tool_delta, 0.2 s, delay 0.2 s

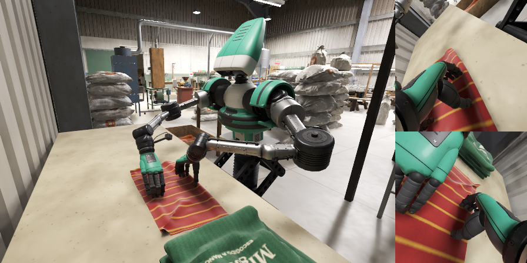R -152 424 648, 0 100 -3, 48 -2 -88, 69, tips 15 4 124, 21 89 125, 4 89 125, -13 90 122, -27 90 109. L -25 423 718, -1 100 2, 49 2 -87, 70, tips 15 -4 124, 21 -89 126, 4 -89 125, -12 -89 121, -28 -91 108. Base. Camera 1268, 0 29 96, 100 -1 0

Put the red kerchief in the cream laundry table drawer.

R500500511500500500501t500500500i500500500m500500500r500500500l500501500 L501501511500500500501t500500500i500500500m500500500r500500500l500500500 B500500500
